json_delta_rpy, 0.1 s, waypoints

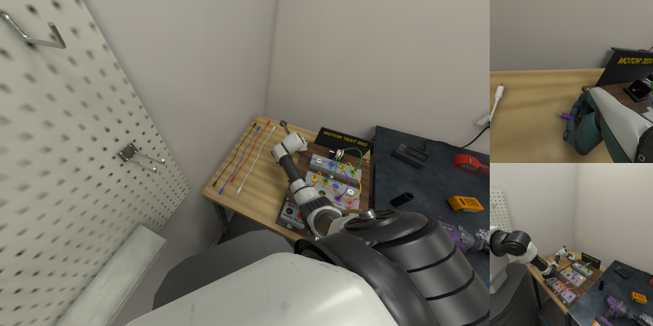R 524 -490 -5, 39 3 -92, 9 -100 0, 0, tips 18 35 105, 19 56 107, 7 43 72, -10 40 64, -21 39 58. Base. Head -22 53. Camera 62 -32 666, 55 -22 -81, -37 -93 0

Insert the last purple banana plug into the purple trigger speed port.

{"arm": {"rotation": {"roll": 0.0, "pitch": -0.1, "yaw": 0.5}, "thumb": {"thumb_x": 0.6, "thumb_y": 6.7, "thumb_z": -3.2}, "index": {"index_x": 1.4, "index_y": -6.1, "index_z": -3.3}, "middle": {"middle_x": 0.0, "middle_y": 0.0, "middle_z": -2.9}, "ring": {"ring_x": 0.0, "ring_y": 0.0, "ring_z": -2.9}, "little": {"little_x": 0.8, "little_y": 0.7, "little_z": -2.3}}, "base": {"forward": 0.1, "left": 0.1, "turn_left": 0.0}, "head": {"pan": 0.2, "tilt": -0.6}}
